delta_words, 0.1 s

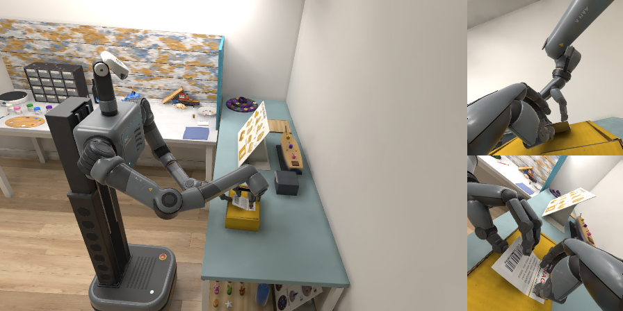R 145 891 938, 1 100 -1, 15 0 99, 30, tips 17 23 124, 26 69 125, 6 69 124, -15 70 121. L 71 870 946, 83 45 -32, -53 82 -22, 22, tips 16 -26 123, 25 -64 124, 6 -65 124, -14 -64 121. Base. Camera 1838, 4 56 83, 100 -7 0

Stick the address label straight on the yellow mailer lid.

R left 1 down 13 tipaway 0 close 3t501505499i500500501m500503501r500500500 L right 1 down 1 near 1 tipaway 0 open 2t503502501i500500500m500500500r500500500 B500500500
